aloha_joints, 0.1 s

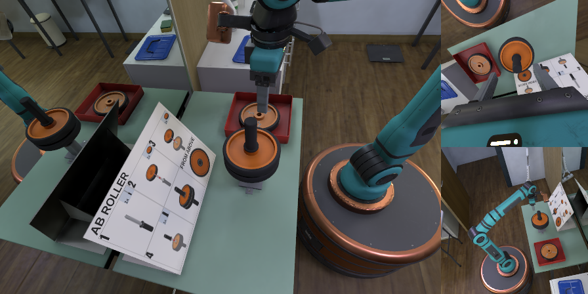R joints -33 -12 93 0 98 33, 448 253 392, 1 0 -100, 0 100 0, 75. Camera 368 645 734, 30 -53 -79, -93 -35 -12
[-0.582, -0.204, 1.626, -0.007, 1.712, 0.577, 0.68]

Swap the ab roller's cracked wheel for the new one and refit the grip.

[-0.585, -0.205, 1.629, -0.005, 1.713, 0.580, 0.68]
